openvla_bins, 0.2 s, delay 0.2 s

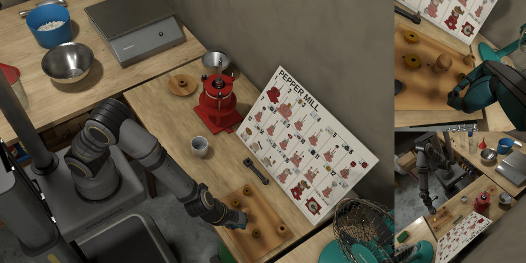R 111 283 1194, 0 57 82, 100 2 -2, 5, tips 12 25 104, 14 47 105, 5 37 58. Base. Camera 1183, 0 -58 -81

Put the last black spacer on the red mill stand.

141 93 125 131 129 129 0 128 128 128 128 128 128 128 128 127 128 128 128
